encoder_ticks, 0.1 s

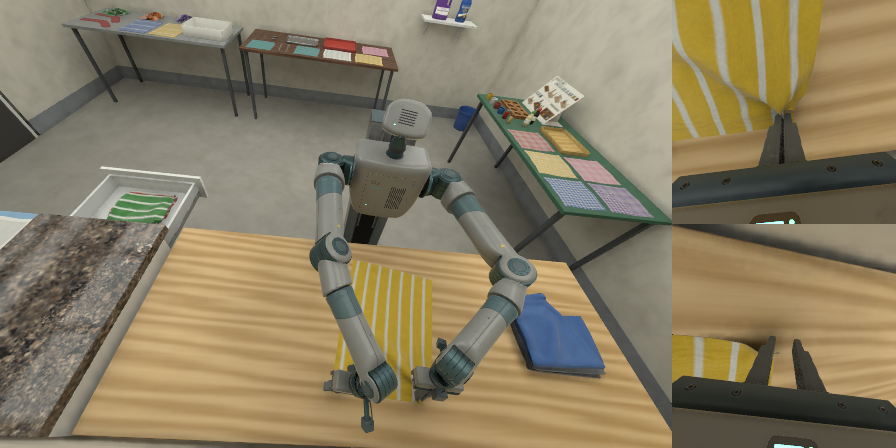R joints 96 -1 -120 35 -78 89 -145, 800 -138 830, -1 -34 -94, -2 -94 34, 29. L joints 94 20 -103 66 91 -73 -135, 793 146 819, 18 0 -98, 2 100 0, 3. Torso joints 591. Base. Camera 897 -217 1752, -63 3 -77, -9 99 11
3135,2032,685,2443,1155,3061,395,29,3118,2279,872,2801,3081,1216,513,3,591,0,0,2048

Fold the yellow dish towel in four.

3118,2006,684,2365,1153,3069,349,29,3117,2280,872,2802,3081,1217,512,0,591,0,0,2048
